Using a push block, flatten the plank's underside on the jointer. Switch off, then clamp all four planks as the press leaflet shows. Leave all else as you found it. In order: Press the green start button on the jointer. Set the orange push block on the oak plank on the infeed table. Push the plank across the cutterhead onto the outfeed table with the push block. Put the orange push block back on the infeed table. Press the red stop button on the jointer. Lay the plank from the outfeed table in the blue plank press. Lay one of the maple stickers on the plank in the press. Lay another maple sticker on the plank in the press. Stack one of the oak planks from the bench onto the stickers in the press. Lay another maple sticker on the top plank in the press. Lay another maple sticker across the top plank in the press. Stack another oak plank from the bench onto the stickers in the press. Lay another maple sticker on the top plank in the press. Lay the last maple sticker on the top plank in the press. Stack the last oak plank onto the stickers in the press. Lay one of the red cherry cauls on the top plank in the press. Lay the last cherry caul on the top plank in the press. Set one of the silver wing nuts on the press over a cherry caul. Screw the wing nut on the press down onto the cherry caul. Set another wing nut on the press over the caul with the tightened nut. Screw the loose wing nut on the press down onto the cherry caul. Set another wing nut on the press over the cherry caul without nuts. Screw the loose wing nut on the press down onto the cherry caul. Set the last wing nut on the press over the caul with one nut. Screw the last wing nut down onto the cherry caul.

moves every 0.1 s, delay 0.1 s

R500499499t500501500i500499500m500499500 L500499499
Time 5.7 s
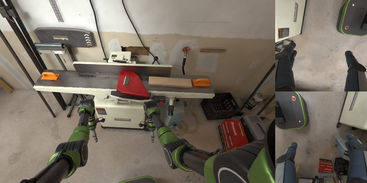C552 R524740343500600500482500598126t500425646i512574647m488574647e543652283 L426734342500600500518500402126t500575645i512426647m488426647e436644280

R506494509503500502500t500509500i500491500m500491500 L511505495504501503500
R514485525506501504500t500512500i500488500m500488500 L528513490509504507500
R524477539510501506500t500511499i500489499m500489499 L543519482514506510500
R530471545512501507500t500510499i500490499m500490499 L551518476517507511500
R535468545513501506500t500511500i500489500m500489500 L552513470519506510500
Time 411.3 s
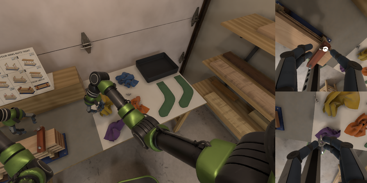C552 R440679352500600500576500565011t500485644i512512646m488513646e511633299 L349679325500600500557500582047t500533646i512470647m488469646e406645261

hold
B500500501
B500501508
B499504521
B499507536
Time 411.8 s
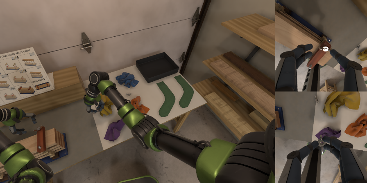C552 R439679352499600499576501565011t500485644i512512646m488513646e510633299 L348678325500600500557500582047t500533646i512470647m488469646e405645260

B499509549
B498511559
B498512567
B498513572
B498513573
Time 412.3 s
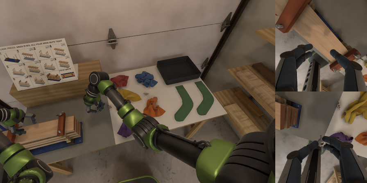C552 R440679352500600499576500565011t500485644i512512646m488513646e511633299 L349679325500600500557500582047t500533646i512470647m488469646e406645260

B497513571
R503499499 B497512566
B498510557
B499508546
B499506533
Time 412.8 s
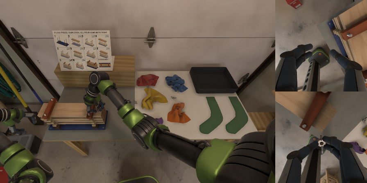C552 R441679352500600500576500565011t500485644i512512646m488513646e512634300 L349679326500600500557499582047t500533646i512470647m488469646e407645261

B499503518
hold
hold
hold
hold
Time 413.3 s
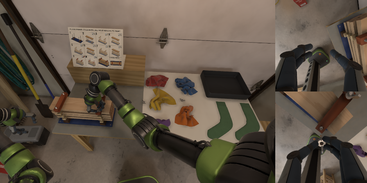C552 R440679352500600499576501565011t500485644i512512646m488513646e511634299 L349679325500600500557500582047t500533646i512470647m488469646e406645261

hold
R502510498
R504518498
R505519498
R504511499501500500500
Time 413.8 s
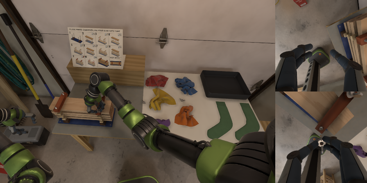C552 R441683352500600500576501565011t500485644i512512646m488513646e512634299 L349679325500600500557500582047t500533646i512470647m488469646e406645261

hold
hold
L501499499
hold
R501499500
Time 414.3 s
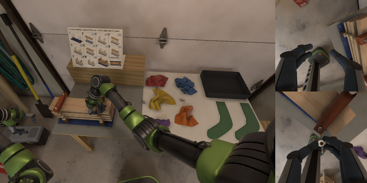C552 R441684352500600500576500565011t500485644i512512646m488513646e512635298 L349679325500600500557500582047t500533646i512470647m488469646e406645261

R497500505
R491501511
R486501516
R485501516
R489503512
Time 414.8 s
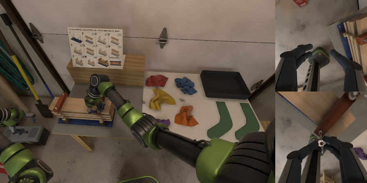C552 R438685355500600500576500565011t500485644i512512646m488513646e508629302 L349679325500600500557500582047t500533646i512470647m488469646e406645261

R495504506
R499506502
R501505500
R501505499
R501505499
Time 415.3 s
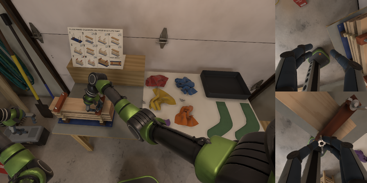C552 R435687358500600500576500565011t500485644i512512646m488513646e506627304 L349679325500600500557500582047t500533646i512470647m488469646e406645260

R501504499
hold
hold
hold
R502501499t500516494i500486494m500485494
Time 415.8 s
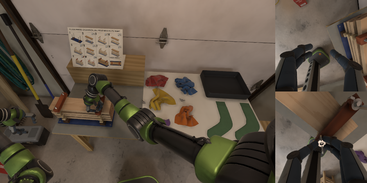C552 R435688358500600500576500565011t500485644i512512646m488513646e506626304 L349679325500600500557500582047t500533646i512470647m488469646e406645261

R502503499t500518492i500484493m500484493
R502505499t500518492
R501505499500503500500t500518492m500483493
R501503499500519500500
R501502500500538500500i500486494
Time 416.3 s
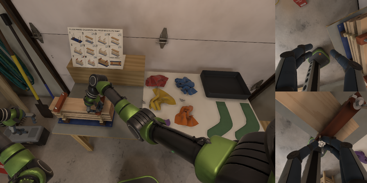C552 R435690358500600500577500564009t500485644i512510645m488512646e507627304 L349679325500600500557500582047t500533646i512470647m488469646e406645261

R501502500500553500500
R501502500500560501500
R501502500500563501500
R501501500500561501500
R501501500501545501500
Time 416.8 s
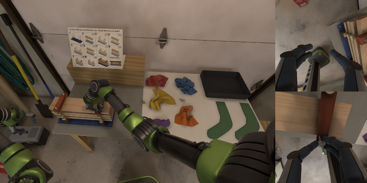C552 R435690359501600500600499498009t500485644i512510645m488512646e512637295 L349679326500600500557500582047t500533646i512470647m488469646e406645261

R501501500501527502500
hold
hold
hold
hold
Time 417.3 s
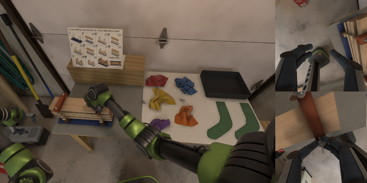C552 R435690359500600500594500467009t500485644i512510645m488513646e513640292 L349679326500600500557500582047t500533646i512470647m488469646e405645261

R500501500500500500500t500514494i500490496m500487494
Rt500505499i500497499m500495499
Rt500499500i500501500m500501500
Rt500498500i500501500m500501500
R501502499t500496500i500502500m500502500
Rt500496500i500503500m500503500
Rt500487501i500516500m500513500
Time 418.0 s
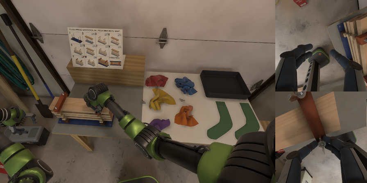C552 R435690359500600500594500467017t500481645i512514646m488517647e513639292 L349679326500600500557500582047t500533646i512470647m488469646e406645261

Rt500487501i500522500m500518500
Ri500515500m500513499
Ri500506500m500505500
R502498499
R504497498
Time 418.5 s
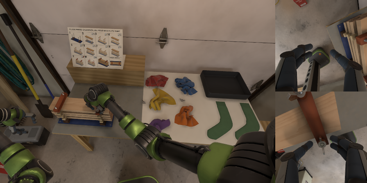C552 R435690358500600500594500467046t500469646i512532646m488532646e514640291 L349679325500600500557500582047t500533646i512470647m488469646e406645261

R506496498m500499500
R507495497
R508493497
R508493496
R508493497
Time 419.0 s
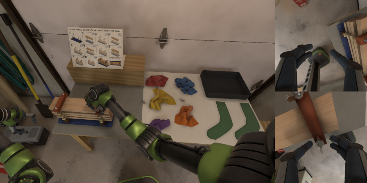C552 R437689358500600500594500467046t500469646i512531646m488531647e515641290 L349679325500600500557500582047t500533646i512470647m488469646e406645261

R508495501
R509497505
R511498508
R515499508
R520499504
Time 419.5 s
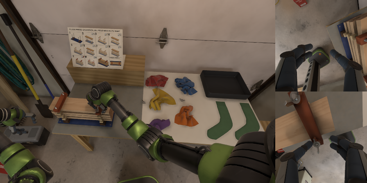C552 R441687360500600500594500467046t500469646i512531646m488531647e517641291 L349679325500600500557500582047t500533646i512470647m488469646e406645261

R523500499
R522500491
R519500484
R512500478
R504500475t500505499
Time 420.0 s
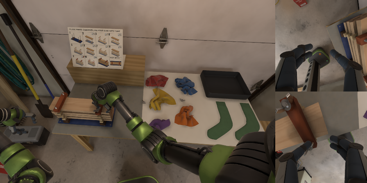C552 R447687358499600501594501467050t500465646i512531646m488531647e522646287 L349679325500600500557500582047t500533646i512470647m488469646e406645260

R494500475
R485500480t500504499
R479500488
R477500497
R479500507
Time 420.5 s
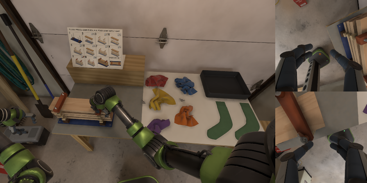C552 R443688351500600500594500467042t500473644i512531646m488531647e520646285 L348679325500600500557500582047t500533646i512470647m488469646e405645261

R483500515t500496501
R491500520t500494501
R500500523t500493502
R511500521t500493502
R518499517t500494501
